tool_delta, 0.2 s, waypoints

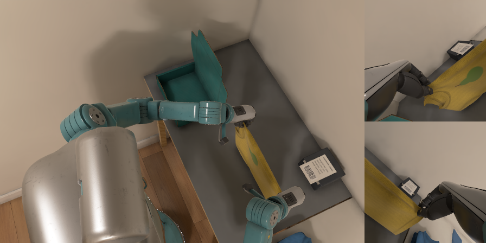R 335 1047 227, 19 98 8, 90 -21 39, 0, tips 15 36 126, 22 50 126, 3 48 126. L 221 1046 494, 19 98 8, -89 21 -40, 0, tips 15 -37 125, 21 -52 126, 5 -51 126. Base. Camera 1254, 0 90 43, 100 0 0

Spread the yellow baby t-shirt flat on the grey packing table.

R500479513496500500501t504537482i496478489m502489492 L500521514504499500500t504465483i498522489m499513493 B500500500
